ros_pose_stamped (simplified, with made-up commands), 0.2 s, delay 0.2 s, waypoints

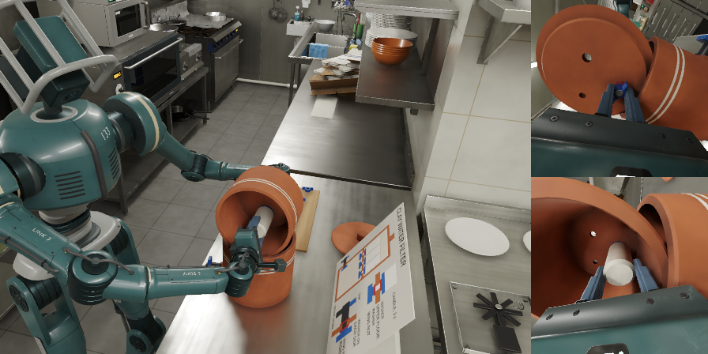R 469 218 219, -32 94 -7, 23 0 -97, 49. L 433 337 211, 32 -95 5, -12 -10 -99, 19. Base. Camera 923 -566 919, -42 75 -51, 86 51 4
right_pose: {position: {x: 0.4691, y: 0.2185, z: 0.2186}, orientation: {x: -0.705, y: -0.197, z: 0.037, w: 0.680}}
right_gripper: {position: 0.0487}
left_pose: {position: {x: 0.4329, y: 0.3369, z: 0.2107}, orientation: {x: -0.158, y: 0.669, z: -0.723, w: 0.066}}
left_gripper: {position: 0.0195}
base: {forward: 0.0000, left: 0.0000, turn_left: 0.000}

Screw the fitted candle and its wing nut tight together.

right_pose: {position: {x: 0.4732, y: 0.2185, z: 0.2178}, orientation: {x: -0.704, y: -0.199, z: 0.032, w: 0.681}}
right_gripper: {position: 0.0392}
left_pose: {position: {x: 0.4328, y: 0.3369, z: 0.2108}, orientation: {x: -0.160, y: 0.666, z: -0.725, w: 0.065}}
left_gripper: {position: 0.0000}
base: {forward: -0.0003, left: 0.0000, turn_left: 0.000}
